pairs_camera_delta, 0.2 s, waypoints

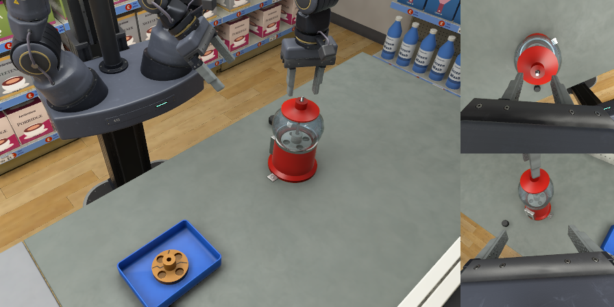R -15 -193 941, 63 64 44, -21 68 -70, 110. L 169 -150 936, 0 72 70, -99 9 -9, 50. Base. Camera 1590, 0 -72 -70

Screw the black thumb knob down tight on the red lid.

R: position x=+0 y=+0 z=+0 rotation rx=+0.0 ry=+0.0 rz=+0.1 | L: position x=-8 y=-35 z=+13 rotation rx=+0.0 ry=-3.3 rz=-3.2 | base forward=+0 left=+0 turn_left=+0.0
